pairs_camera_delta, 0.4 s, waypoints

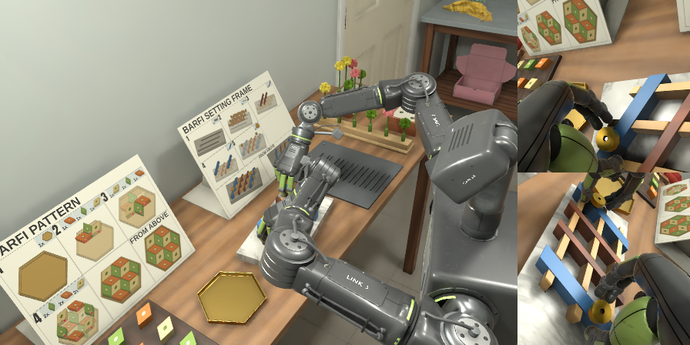R 104 49 1387, 7 80 59, -60 51 -61, 34, tips 15 23 124, 24 72 125, 7 73 125, -10 40 66, -21 39 59. L 55 167 1232, 7 81 58, 99 -13 6, 38, tips 15 -21 125, 23 -74 125, 7 -74 125, -10 -40 66, -21 -39 59. Base. Camera 932, -7 -80 -59

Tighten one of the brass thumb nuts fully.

R: position x=-1 y=-1 z=+0 rotation rx=-0.1 ry=+0.1 rz=+0.0 grip=+1 thumb thumb_x=+0 thumb_y=-2 thumb_z=+0 index index_x=+0 index_y=+0 index_z=+0 middle middle_x=+0 middle_y=-1 middle_z=+1 ring ring_x=+0 ring_y=+0 ring_z=+1 little little_x=+0 little_y=+0 little_z=+0 | L: position x=-1 y=+1 z=+0 rotation rx=-0.6 ry=-5.8 rz=-4.4 grip=-3 thumb thumb_x=+0 thumb_y=-1 thumb_z=+0 index index_x=+0 index_y=+2 index_z=+0 middle middle_x=+0 middle_y=+2 middle_z=+0 ring ring_x=+0 ring_y=-1 ring_z=+0 little little_x=+1 little_y=+0 little_z=+0 | base forward=+0 left=+0 turn_left=+0.0
